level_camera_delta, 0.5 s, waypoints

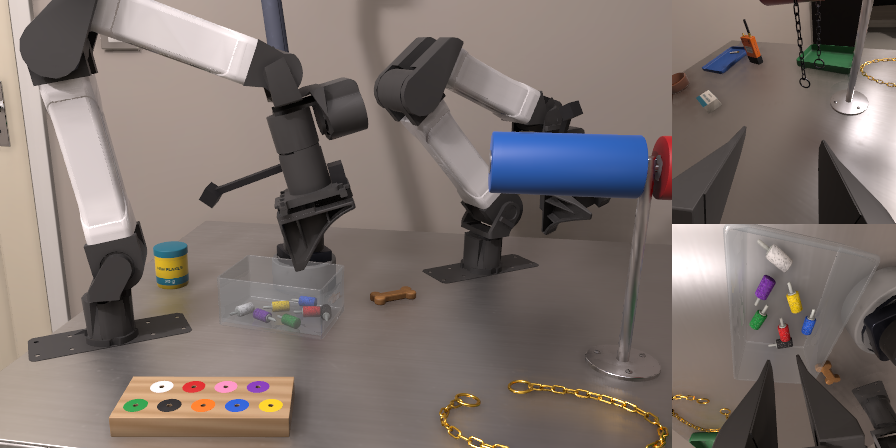R -51 290 830, 27 96 1, -7 1 100, 26. L 396 231 919, 42 41 -81, -89 38 -27, 75. Camera 379, 0 28 96, 100 0 0

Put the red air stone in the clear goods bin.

R494435499500500501499
